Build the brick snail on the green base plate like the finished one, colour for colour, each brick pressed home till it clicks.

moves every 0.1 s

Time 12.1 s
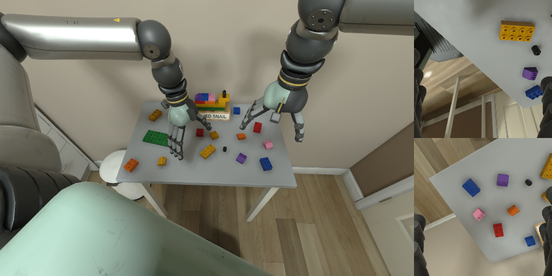C553 R541589330500600499409501541126t500425645i523574647m500574647r477574647e590501275 L485614339519597483569499572126t500576645i523426647m500426647r477426647e401529332

L495495504505496508500e515478503
L494495504505496508500e514480502
L494495505505496507500e512481501
L494495505505497506500e511482500
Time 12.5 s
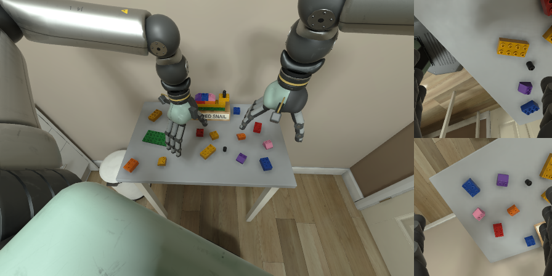C553 R541589330500600499409501541126t500425645i523574647m500574647r477574647e590501275 L482613342509599491565501576126t500576645i523426647m500426647r477426647e406520333

L494495504505497505500e510484499
L494495504504497505500e508487499
L495496503503497504500e507489499
L496496502503498503500e506491499
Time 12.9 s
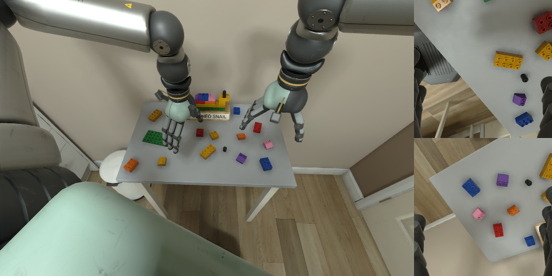C553 R541589330500600499409501541126t500425645i523574647m500574647r477574647e590501275 L479611345502600498561501579126t500576645i523426647m500426647r477426647e409514332

L497497502502499502500e505495500
L498498501501499501500e504496500
Le503498500
L501499498501500500500
